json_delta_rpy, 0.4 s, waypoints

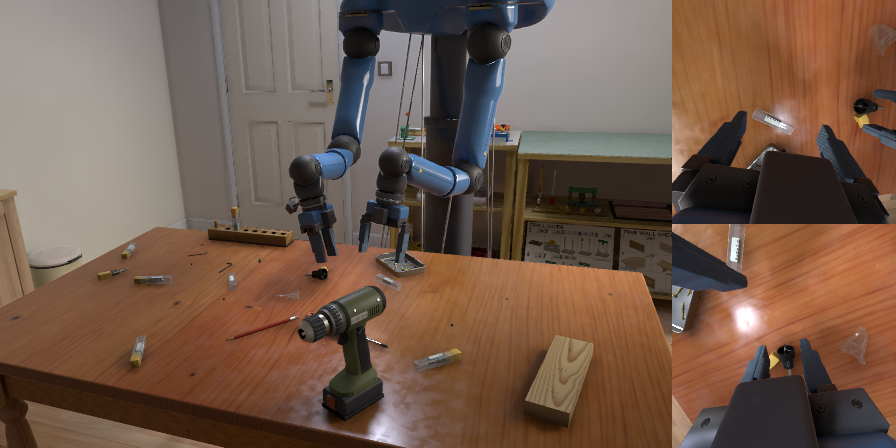R 565 33 826, -4 24 -97, 99 14 0, 42. L 512 167 846, 20 -4 -98, 8 -99 6, 94. Base. Camera 1563 930 1367, -72 -62 -32, -64 76 -3

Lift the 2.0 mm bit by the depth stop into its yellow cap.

{"right": {"position": {"x": -1.4, "y": -3.1, "z": -50.9}, "rotation": {"roll": 0.0, "pitch": 0.0, "yaw": -0.5}}, "left": {"position": {"x": 0.1, "y": 0.0, "z": 0.2}}, "base": {"forward": 0.1, "left": -0.1, "turn_left": 0.0}}
